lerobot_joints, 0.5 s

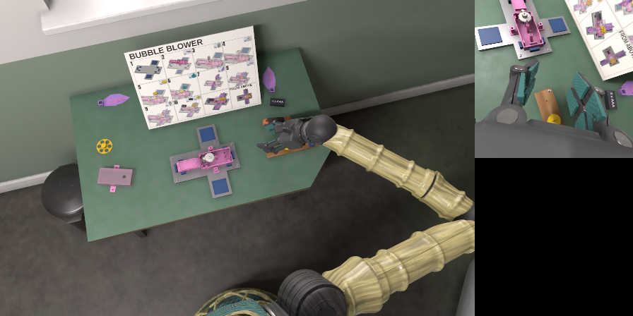R joints 121 111 54 130 86 53 -13, 526 -491 857, 54 35 -77, 54 -84 0, 59. Torso joints 581. Base. Camera 155 -78 2141, 28 -21 -94, -61 -79 0
{"j1.pos": 120.9, "j2.pos": 111.2, "j3.pos": 54.1, "j4.pos": 130.0, "j5.pos": 86.1, "j6.pos": 52.6, "j7.pos": -13.5, "grip.pos": 53, "t1.pos": 580.7, "forward.pos": 0.0, "left.pos": 0.0, "turn_left.pos": 0.0}

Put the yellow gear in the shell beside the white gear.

{"j1.pos": 119.2, "j2.pos": 118.2, "j3.pos": 55.8, "j4.pos": 127.8, "j5.pos": 84.8, "j6.pos": 53.6, "j7.pos": -16.5, "grip.pos": 53, "t1.pos": 580.8, "forward.pos": -0.1, "left.pos": 0.0, "turn_left.pos": 0.0}
